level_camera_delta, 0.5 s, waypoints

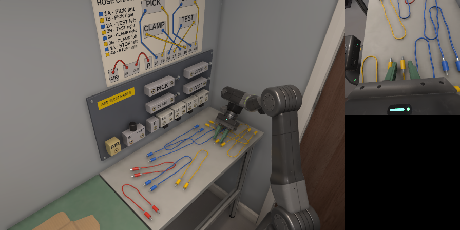R 235 782 915, -45 79 -43, -69 0 73, 30. Base. Camera 804, 0 57 82, 100 0 0

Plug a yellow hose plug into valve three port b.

R500509501500500500470 B500500500
